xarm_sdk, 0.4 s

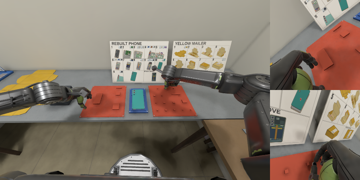R 574 -222 23, 2 -1 -100, 74 -67 2, 2, tips 18 33 106, 19 58 108, 7 44 69, -10 41 61, -22 40 55. L 402 289 62, 0 0 -100, -100 -4 0, 54, tips 15 -13 125, 23 -82 126, 7 -81 125, -10 -41 66, -22 -39 60. Base. Camera 102 2 486, 69 2 -73, 3 -100 0
right.set_servo_cartesian([573.9, -221.8, 23.1, 178.7, -0.1, 47.7])
right.set_gripper_position(21)
right.move_thumb(17.6, 33.4, 106.5)
right.move_index(18.8, 57.5, 108.1)
right.move_middle(6.6, 44.0, 68.5)
right.move_ring(-9.6, 41.0, 61.2)
right.move_little(-21.5, 40.3, 54.9)
left.set_servo_cartesian([402.3, 288.5, 62.4, -180.0, -0.3, -87.6])
left.set_gripper_position(478)
left.move_thumb(15.3, -12.5, 124.8)
left.move_index(23.3, -81.6, 125.6)
left.move_middle(6.6, -81.5, 125.4)
left.move_ring(-9.7, -40.5, 66.0)
left.move_little(-21.6, -39.1, 59.9)
base.move(0.0, 0.0, 0.0)

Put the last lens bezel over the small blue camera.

right.set_servo_cartesian([544.1, -115.6, 31.0, 178.7, -0.1, 40.9])
right.set_gripper_position(0)
right.move_thumb(17.3, 35.6, 105.4)
right.move_index(18.4, 54.5, 107.2)
right.move_middle(6.6, 44.0, 68.4)
right.move_ring(-9.7, 41.2, 61.1)
right.move_little(-21.2, 40.3, 55.6)
left.set_servo_cartesian([402.5, 289.4, 62.0, -180.0, -0.3, -87.6])
left.set_gripper_position(476)
left.move_thumb(15.3, -12.8, 124.8)
left.move_index(23.3, -81.4, 125.6)
left.move_middle(6.7, -82.1, 125.3)
left.move_ring(-9.7, -40.5, 66.1)
left.move_little(-21.4, -39.1, 60.0)
